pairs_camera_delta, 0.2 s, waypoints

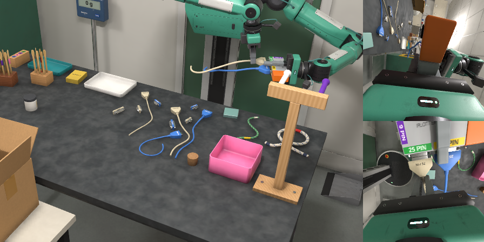R 282 -242 1799, 9 83 55, -2 56 -83, 10. L 329 -206 1763, -100 -7 3, 4 -84 -54, 26. Camera 1003, 4 -84 -54

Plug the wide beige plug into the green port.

R: position x=+1 y=+0 z=+2 rotation rx=+0.1 ry=-0.1 rz=-0.2 grip=-10 | L: position x=+0 y=+0 z=+0 rotation rx=-0.1 ry=+0.0 rz=-0.1 grip=-25
